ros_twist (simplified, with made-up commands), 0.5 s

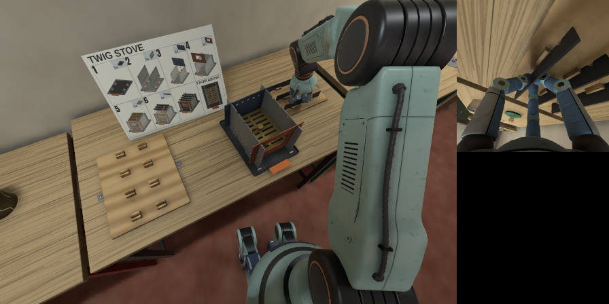R 566 -171 28, 10 -32 -94, 94 34 -2, 0, tips 0 -8 146, 4 4 145, -5 4 145. Camera 41 202 615, 47 -6 -88, -12 -99 0

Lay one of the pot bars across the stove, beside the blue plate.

twist: {linear: {x: 0.001, y: 0.001, z: 0.042}, angular: {x: 0.00, y: 0.00, z: 0.00}}
gripper: {position: 0.040}
thumb: {thumb_x: 0.000, thumb_y: 0.000, thumb_z: 0.000}
index: {index_x: 0.000, index_y: 0.000, index_z: 0.000}
middle: {middle_x: 0.000, middle_y: 0.000, middle_z: 0.000}
